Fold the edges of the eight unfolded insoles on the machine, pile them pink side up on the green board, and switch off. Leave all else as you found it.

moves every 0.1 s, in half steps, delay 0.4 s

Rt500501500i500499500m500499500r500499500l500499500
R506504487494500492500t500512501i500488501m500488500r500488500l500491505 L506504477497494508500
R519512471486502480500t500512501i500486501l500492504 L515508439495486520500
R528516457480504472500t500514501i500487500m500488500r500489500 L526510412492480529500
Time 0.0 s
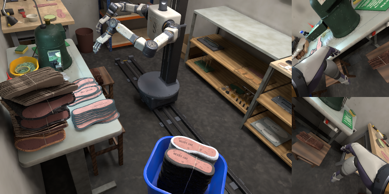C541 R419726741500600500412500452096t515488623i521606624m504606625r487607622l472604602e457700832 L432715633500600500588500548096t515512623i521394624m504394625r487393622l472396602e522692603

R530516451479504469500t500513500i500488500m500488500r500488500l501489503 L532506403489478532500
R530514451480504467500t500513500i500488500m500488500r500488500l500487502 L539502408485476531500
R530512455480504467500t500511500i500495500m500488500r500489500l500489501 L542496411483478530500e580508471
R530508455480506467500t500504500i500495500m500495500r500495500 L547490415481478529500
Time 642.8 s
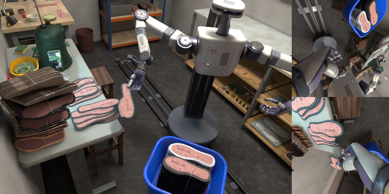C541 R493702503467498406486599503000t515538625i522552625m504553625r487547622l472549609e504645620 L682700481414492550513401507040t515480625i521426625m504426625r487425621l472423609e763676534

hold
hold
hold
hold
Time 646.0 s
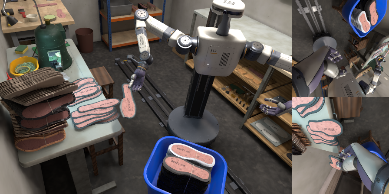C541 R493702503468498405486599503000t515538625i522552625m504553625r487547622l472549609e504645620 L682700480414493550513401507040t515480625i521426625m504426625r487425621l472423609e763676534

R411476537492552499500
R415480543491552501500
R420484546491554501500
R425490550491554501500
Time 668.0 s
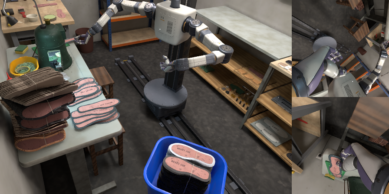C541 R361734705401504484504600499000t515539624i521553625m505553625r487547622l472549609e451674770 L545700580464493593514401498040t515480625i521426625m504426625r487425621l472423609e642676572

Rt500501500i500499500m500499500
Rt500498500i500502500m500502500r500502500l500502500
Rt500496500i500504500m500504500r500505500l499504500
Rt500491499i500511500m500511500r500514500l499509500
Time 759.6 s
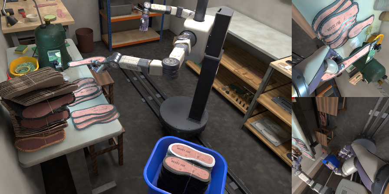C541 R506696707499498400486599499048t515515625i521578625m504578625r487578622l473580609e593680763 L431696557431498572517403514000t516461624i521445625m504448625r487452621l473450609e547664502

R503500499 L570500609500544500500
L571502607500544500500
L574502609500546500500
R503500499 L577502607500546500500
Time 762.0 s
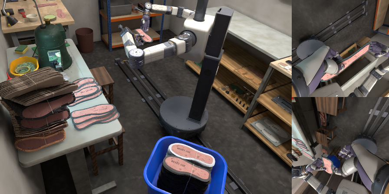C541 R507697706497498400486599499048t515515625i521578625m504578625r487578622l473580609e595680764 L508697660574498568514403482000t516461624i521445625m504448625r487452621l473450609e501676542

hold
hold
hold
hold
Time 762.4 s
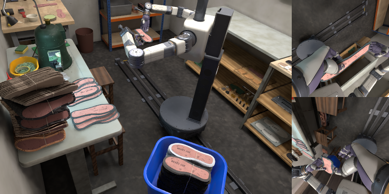C541 R507697706497498400486599499048t515515625i521578625m504578625r487578622l473580609e595680764 L508697660574498568514403482000t516461624i521445625m504448625r487452621l473450609e500676542

hold
hold
hold
hold
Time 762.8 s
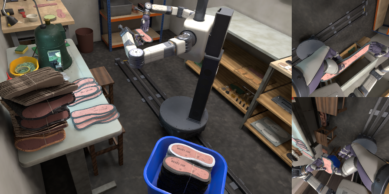C541 R507697706497498400486599499048t515515625i521578625m504578625r487578622l473580609e595680764 L508697660574498568514403482000t516461624i521445625m504448625r487452621l473450609e500676542

hold
hold
hold
hold
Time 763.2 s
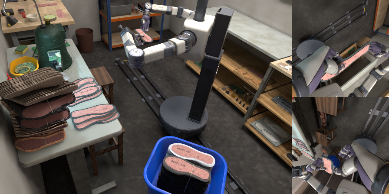C541 R507697706497498400486599499048t515515625i521578625m504578625r487578622l473580609e595680764 L508697660574498568514403482000t516461624i521445625m504448625r487452621l473450609e500676542

hold
hold
hold
hold
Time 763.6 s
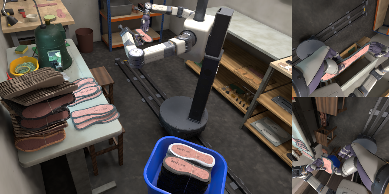C541 R507697706497498400486599499048t515515625i521578625m504578625r487578622l473580609e595680764 L508697660574498568514403482000t516461624i521445625m504448625r487452621l473450609e501676542

hold
hold
hold
R492500474499494496500t500506499i500495500m500495500r500495500l500494500
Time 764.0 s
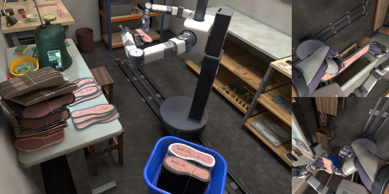C541 R507697706497498400486599499048t515515625i521578625m504578625r487578622l473580609e595680764 L508697660574498568514403482000t516461624i521445625m504448625r487452621l473450609e501676542

R482498447501488492500
R481498434501486492500i500495500m500495500r500495500l500495500
R487498440500490494500t499504500i500495500m500495500r500495500l500495500
R496500452i500495500m500495500r500495500l500495500
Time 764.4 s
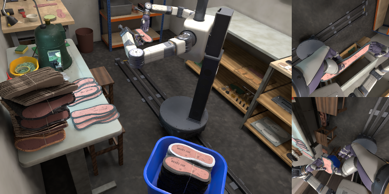C541 R507697706497498400486599499048t515515625i521578625m504578625r487578622l473580609e595680764 L508697660574498568514403482000t516461624i521445625m504448625r487452621l473450609e501676542

R501498460t500503500i500495500m500495500r500495500l500495500
R502500475t500504500i500495500m500495500r500495500l500495500 Lt499489497i500507498
Ri500495500m500495500r500495500l500495500
Rt500504500i500495500m500495500r500495500l500495500
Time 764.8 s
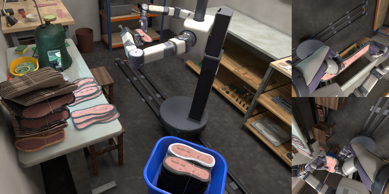C541 R504697694505498400491600498034t515522624i521570625m504570625r487570622l473572609e585681760 L508697660574498568514403482000t516461624i521445625m504448625r487452621l473450609e501676542

Rt500504500i500495500m500495500r500495500l500495500
Rt500504500i500495500m500495500r500495500l500495500
Rt500504500i500495500m500495500r500495500l500495500
Rt500504500i500494500m500495500r500495500l500495500
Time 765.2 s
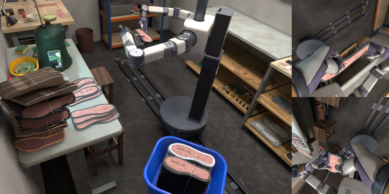C541 R504697689505498400491600498023t515526624i521564625m504564625r487564622l472566609e585681759 L508697660574498568514403482000t516461625i521445625m504448625r487452621l473450609e500676542

Rt500504500i500494500m500495500r500495500l500495500
Rt500504500i500494500m500495500r500495500l500495500
Rt500504500i500495500m500495500r500495500l500496500
Rt500505500
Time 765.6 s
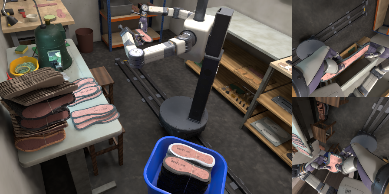C541 R505697689505498400491600498012t515531624i521558626m504558625r487558622l472559609e585681759 L508697660574498568514403482000t516461625i521445625m504448625r487452621l473450609e501676542

Rt500503500
Rt500505498i500495498m500499499r501496500l500496500
Rt501510496i500492497m500498498
Rt501514495i499491497m500497498
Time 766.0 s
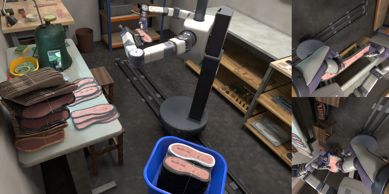C541 R505697689505498400491600498003t515535624i521553626m504552625r487552622l472554609e585681759 L508697660574498568514403482000t515461625i521445625m504448625r487452621l473450609e501676542

Rt501513496
Ri499491496m500496498
hold
hold
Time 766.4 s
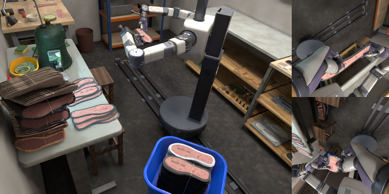C541 R505697689505498400491600498000t515536624i521551626m504551625r488548622l472550609e585681759 L508697660574498568514403482000t515461625i521445625m504448625r487451621l473450609e501676542

hold
hold
hold
hold
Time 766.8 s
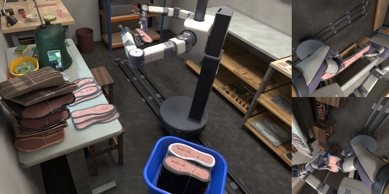C541 R505697689505498400491600498000t515537624i521551626m504551625r488547622l472549609e585681759 L508697660574498568514403482000t515461625i521445625m504448625r487451621l473450609e501676542

hold
Lt499491497i500506498m500502500
Lt500496499i500502499m500501500r500501500
Lt500501500i500499500m500499500r500499500l500499500
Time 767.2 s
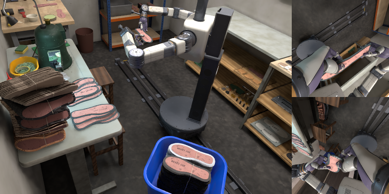C541 R505697689505498400491600498000t515537624i521551626m504551625r488547622l472549609e585681759 L508697660574498568514403482000t515461625i521445625m504448625r487451621l473450609e500676542

Lt500503500i500497500m500497500r500497500l500497500
Lt500505500i500495500m500495500r500496500l500495500
Lt499515499i500485500m500483500r500481500l499482501
Lt500517499i500484500m500486499r500477500l500477500
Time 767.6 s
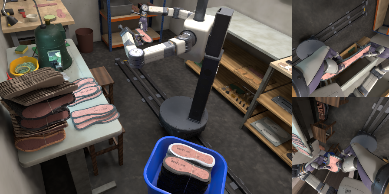C541 R505697689505498400491600498000t515537624i521551626m504551625r488547622l472549609e585681759 L508697660574498568514403482000t516462625i521445625m504448626r487451622l473450609e500676542

Lm500488499
Lt500506500m500492500
Ll500497500
hold
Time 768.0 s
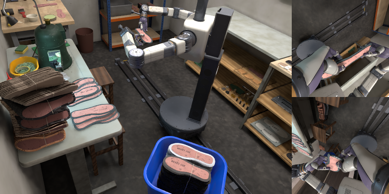C541 R505697689505498400491600498000t515537624i521551625m504551625r488547622l472549609e585681759 L508697660574498568514403482014t515468625i521438625m504440626r487444622l472442609e501676542

Ll500499500
hold
hold
L499500497
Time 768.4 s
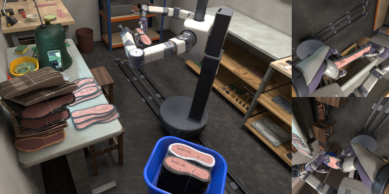C541 R505697689505498400491600498000t515536624i521551625m504551625r488547622l472549609e585681759 L508697660574498568514403482040t515481624i521426625m504426625r487426622l472424609e501676542

L483500483
L461502465e508492484
L452502449
L452500443
